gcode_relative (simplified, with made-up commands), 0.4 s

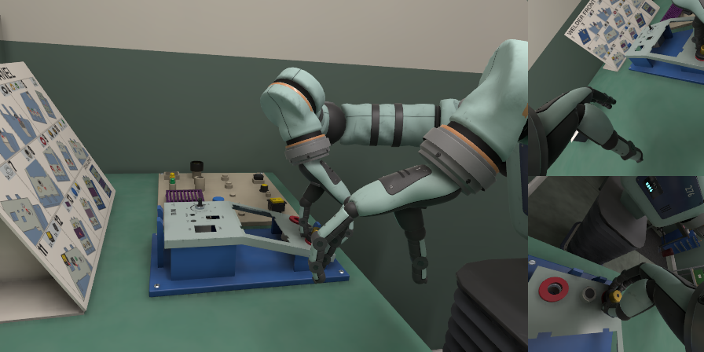R 496 -67 44, 25 2 -97, -88 43 -21, 23, tips 13 23 104, 20 57 105, 5 59 105. L 503 133 103, 0 -1 -100, -99 15 0, 81, tips 13 10 103, 17 -88 105, 3 -88 105. Base. Camera 661 447 294, -15 -94 -29, -99 13 7

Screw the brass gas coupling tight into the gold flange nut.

T1 G91 G1 X-1.0 Y-0.5 Z0.1 A9.7 B5.4 C-45.4 S7.7
T1 M100 (thumb) 0.2 1.0 -0.6
T1 M100 (middle) 0.1 -1.2 0.1
T2 G91 G1 X-0.1 Y-0.4 Z0.1
